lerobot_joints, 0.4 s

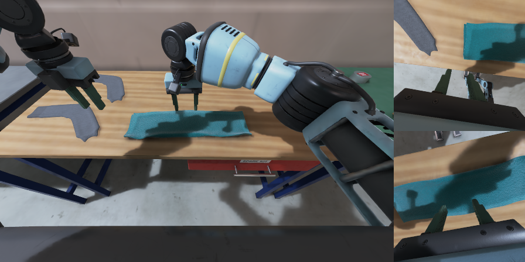R joints 121 -2 -81 59 86 -98 59, 580 39 925, 0 0 -100, -4 100 0, 59. L joints 132 55 -84 103 100 -103 44, 501 298 1004, 2 0 -100, -11 -99 0, 38. Torso joints 357. Base. Head 0 52. Camera 207 0 1251, 62 0 -78, 0 -100 0
{"right_j1.pos": 121.0, "right_j2.pos": -1.9, "right_j3.pos": -81.3, "right_j4.pos": 59.1, "right_j5.pos": 85.8, "right_j6.pos": -97.8, "right_j7.pos": 58.6, "right_grip.pos": 54, "left_j1.pos": 132.4, "left_j2.pos": 54.8, "left_j3.pos": -83.9, "left_j4.pos": 103.2, "left_j5.pos": 99.6, "left_j6.pos": -103.2, "left_j7.pos": 43.8, "left_grip.pos": 34, "t1.pos": 356.6, "forward.pos": 0.0, "left.pos": 0.0, "turn_left.pos": 0.0, "pan.pos": -0.1, "tilt.pos": 51.6}

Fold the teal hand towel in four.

{"right_j1.pos": 119.1, "right_j2.pos": -0.8, "right_j3.pos": -81.9, "right_j4.pos": 60.2, "right_j5.pos": 84.6, "right_j6.pos": -96.4, "right_j7.pos": 58.5, "right_grip.pos": 54, "left_j1.pos": 132.4, "left_j2.pos": 54.8, "left_j3.pos": -83.9, "left_j4.pos": 103.2, "left_j5.pos": 99.6, "left_j6.pos": -103.2, "left_j7.pos": 43.7, "left_grip.pos": 34, "t1.pos": 356.6, "forward.pos": 0.0, "left.pos": 0.0, "turn_left.pos": 0.0, "pan.pos": -0.1, "tilt.pos": 51.6}
